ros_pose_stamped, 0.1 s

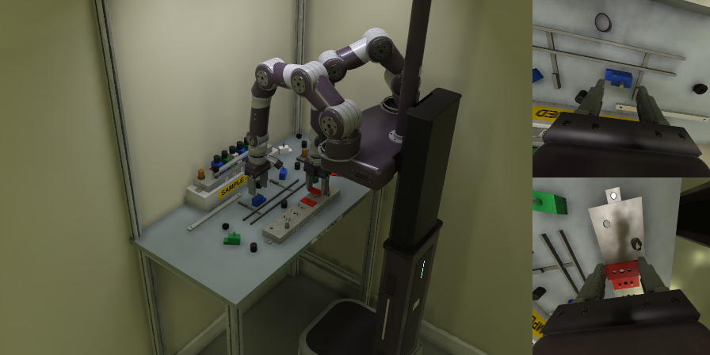R 256 8 65, -1 -1 -100, -100 0 1, 57. L 423 156 75, 1 0 -100, -1 100 0, 56. Base. Camera -790 1575 1382, 53 -64 -56, -77 -64 0
right_pose: {position: {x: 0.2559, y: 0.0085, z: 0.0647}, orientation: {x: 0.708, y: -0.706, z: -0.001, w: 0.006}}
right_gripper: {position: 0.0574}
left_pose: {position: {x: 0.4234, y: 0.1563, z: 0.0750}, orientation: {x: -0.004, y: 1.000, z: -0.001, w: 0.004}}
left_gripper: {position: 0.0564}
base: {forward: 0.0000, left: 0.0000, turn_left: 0.000}

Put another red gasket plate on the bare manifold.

right_pose: {position: {x: 0.2554, y: 0.0099, z: 0.0588}, orientation: {x: 0.708, y: -0.706, z: -0.001, w: 0.006}}
right_gripper: {position: 0.0474}
left_pose: {position: {x: 0.4236, y: 0.1562, z: 0.0740}, orientation: {x: -0.004, y: 1.000, z: -0.001, w: 0.004}}
base: {forward: 0.0002, left: 0.0001, turn_left: 0.000}
